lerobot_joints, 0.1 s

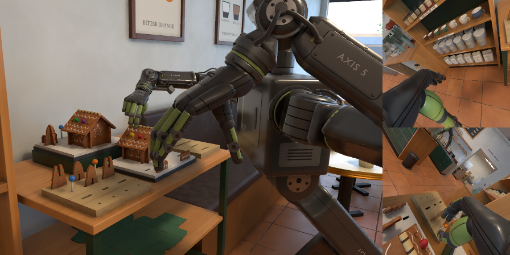R joints 109 85 -106 100 -40 63 102, 423 -330 974, 24 24 -94, 18 94 29, 28, tips 15 26 125, 24 68 126, 6 68 126, -10 40 66, -22 40 60. L joints 99 101 -57 128 98 -92 28, 305 399 1085, 0 0 -100, -100 0 0, 96, tips 15 12 123, 21 -106 124, 4 -106 125, -13 -107 122, -28 -104 102. Torso joints 350. Base. Camera 382 860 1236, -14 -97 -22, -99 13 2
{"right_j1.pos": 108.7, "right_j2.pos": 85.5, "right_j3.pos": -105.8, "right_j4.pos": 100.4, "right_j5.pos": -40.4, "right_j6.pos": 62.6, "right_j7.pos": 102.3, "right_grip.pos": 29, "right_thumb_x.pos": 15.1, "right_thumb_y.pos": 25.6, "right_thumb_z.pos": 124.5, "right_index_x.pos": 23.5, "right_index_y.pos": 67.9, "right_index_z.pos": 125.7, "right_middle_x.pos": 6.0, "right_middle_y.pos": 68.3, "right_middle_z.pos": 125.8, "right_ring_x.pos": -9.7, "right_ring_y.pos": 39.9, "right_ring_z.pos": 66.0, "right_little_x.pos": -21.5, "right_little_y.pos": 39.6, "right_little_z.pos": 59.6, "left_j1.pos": 99.3, "left_j2.pos": 101.2, "left_j3.pos": -56.8, "left_j4.pos": 127.5, "left_j5.pos": 97.7, "left_j6.pos": -91.6, "left_j7.pos": 27.9, "left_grip.pos": 100, "left_thumb_x.pos": 15.1, "left_thumb_y.pos": 12.0, "left_thumb_z.pos": 123.1, "left_index_x.pos": 21.1, "left_index_y.pos": -105.7, "left_index_z.pos": 124.2, "left_middle_x.pos": 4.0, "left_middle_y.pos": -106.2, "left_middle_z.pos": 125.3, "left_ring_x.pos": -12.5, "left_ring_y.pos": -106.9, "left_ring_z.pos": 121.5, "left_little_x.pos": -28.1, "left_little_y.pos": -104.4, "left_little_z.pos": 102.2, "t1.pos": 349.5, "forward.pos": 0.0, "left.pos": 0.0, "turn_left.pos": 0.0}

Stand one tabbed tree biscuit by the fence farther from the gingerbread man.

{"right_j1.pos": 105.0, "right_j2.pos": 76.4, "right_j3.pos": -105.0, "right_j4.pos": 94.6, "right_j5.pos": -35.8, "right_j6.pos": 66.8, "right_j7.pos": 85.5, "right_grip.pos": 29, "right_thumb_x.pos": 14.8, "right_thumb_y.pos": 25.6, "right_thumb_z.pos": 124.5, "right_index_x.pos": 23.6, "right_index_y.pos": 67.8, "right_index_z.pos": 125.7, "right_middle_x.pos": 6.0, "right_middle_y.pos": 69.0, "right_middle_z.pos": 125.9, "right_ring_x.pos": -9.8, "right_ring_y.pos": 40.1, "right_ring_z.pos": 65.6, "right_little_x.pos": -21.3, "right_little_y.pos": 39.6, "right_little_z.pos": 59.7, "left_j1.pos": 99.3, "left_j2.pos": 101.2, "left_j3.pos": -56.8, "left_j4.pos": 127.5, "left_j5.pos": 97.8, "left_j6.pos": -91.6, "left_j7.pos": 27.9, "left_grip.pos": 100, "left_thumb_x.pos": 15.1, "left_thumb_y.pos": 12.0, "left_thumb_z.pos": 123.1, "left_index_x.pos": 21.1, "left_index_y.pos": -105.6, "left_index_z.pos": 124.2, "left_middle_x.pos": 4.0, "left_middle_y.pos": -106.2, "left_middle_z.pos": 125.3, "left_ring_x.pos": -12.5, "left_ring_y.pos": -106.9, "left_ring_z.pos": 121.5, "left_little_x.pos": -28.1, "left_little_y.pos": -104.4, "left_little_z.pos": 102.2, "t1.pos": 349.5, "forward.pos": 0.2, "left.pos": -0.1, "turn_left.pos": 0.0}
